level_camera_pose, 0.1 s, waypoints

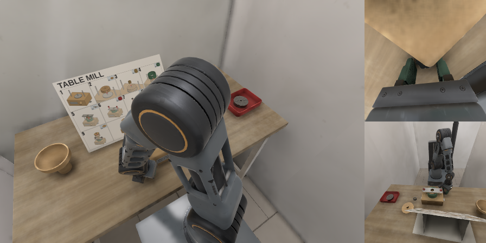R -135 636 291, 4 97 26, 98 0 -18, 45. Base. Camera 662, 0 76 65, 100 0 0
R466659323504597526598500482045 B500500500

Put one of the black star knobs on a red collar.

R466660323504597526598501482005
